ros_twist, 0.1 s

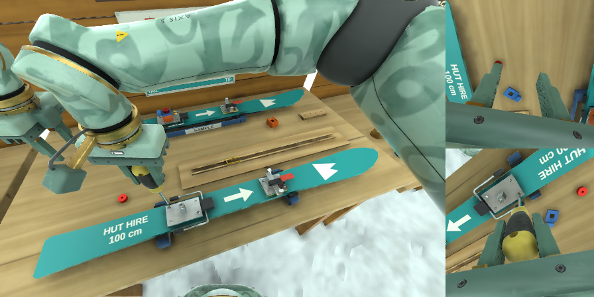R 329 147 219, 1 0 -100, 2 100 0, 33. L 428 391 196, 0 1 -100, 100 2 0, 46. Base. Head 0 49. Camera 155 0 505, 66 0 -75, 0 -100 0

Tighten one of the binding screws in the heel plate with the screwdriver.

right_twist: {linear: {x: -0.004, y: -0.002, z: -0.002}, angular: {x: 0.01, y: 0.01, z: 0.09}}
right_gripper: {position: 0.000}
left_twist: {linear: {x: 0.000, y: 0.000, z: 0.000}, angular: {x: 0.00, y: 0.00, z: 0.00}}
left_gripper: {position: 0.046}
cmd_vel: {linear: {x: 0.000, y: 0.000}, angular: {z: 0.00}}
head: {pan: 0.00, tilt: 0.00}
